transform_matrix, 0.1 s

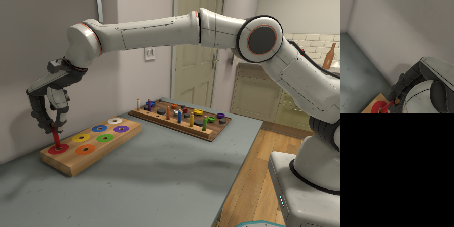R 882 184 973, 3 3 -100, 100 5 3, 4, tips 21 52 176, 34 77 178, 9 77 178, -15 61 79, -31 59 72. Base. Camera 405 593 1248, 24 -89 -39, -96 -27 3
matrix: -0.050 0.998 0.026 0.882 0.998 0.049 0.030 0.184 0.029 0.027 -0.999 0.973; gripper: 0.004; thumb: 0.021 0.052 0.176; index: 0.034 0.077 0.178; middle: 0.009 0.077 0.178; ring: -0.015 0.061 0.079; little: -0.031 0.059 0.072
base: 0.000 0.000 0.000

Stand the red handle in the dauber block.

matrix: -0.050 0.998 0.027 0.881 0.998 0.049 0.031 0.184 0.029 0.029 -0.999 0.964; gripper: 0.000; thumb: 0.023 0.062 0.173; index: 0.033 0.071 0.176; middle: 0.009 0.073 0.175; little: -0.030 0.059 0.072
